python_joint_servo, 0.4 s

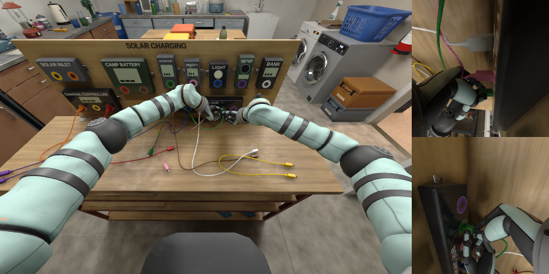R joints 63 47 -55 92 72 -56 -156, 631 -85 89, 70 70 -13, -1 -18 -98, 0, tips 9 33 104, 13 46 106, 5 37 53. L joints 81 23 -65 52 -87 57 -25, 648 -74 92, 55 -81 -19, 47 12 88, 0, tips 10 -34 103, 15 -52 105, 6 -38 53. Torso joints 243. Base. Head 0 42. Camera 136 -1 505, 65 0 -76, 0 -100 0
right.servo_j([1.092, 0.815, -0.954, 1.607, 1.263, -0.980, -2.720])
right.gripper.move(0.000)
right.move_thumb(0.009, 0.033, 0.104)
right.move_index(0.013, 0.046, 0.106)
right.move_middle(0.005, 0.037, 0.053)
left.servo_j([1.417, 0.400, -1.133, 0.909, -1.517, 1.000, -0.443])
left.gripper.move(0.000)
left.move_thumb(0.010, -0.034, 0.103)
left.move_index(0.015, -0.052, 0.105)
left.move_middle(0.006, -0.038, 0.053)
torso.move(0.243)
base.move(0.000, 0.000, 0.000)
head.move(0.001, 0.741)

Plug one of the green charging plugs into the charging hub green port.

right.servo_j([1.090, 0.807, -0.955, 1.607, 1.235, -0.977, -2.702])
right.move_thumb(0.014, 0.044, 0.100)
right.move_index(0.015, 0.034, 0.101)
right.move_middle(0.005, 0.037, 0.055)
left.servo_j([1.416, 0.399, -1.131, 0.907, -1.513, 1.004, -0.451])
left.move_thumb(0.012, -0.040, 0.101)
left.move_index(0.015, -0.045, 0.103)
left.move_middle(0.006, -0.038, 0.052)
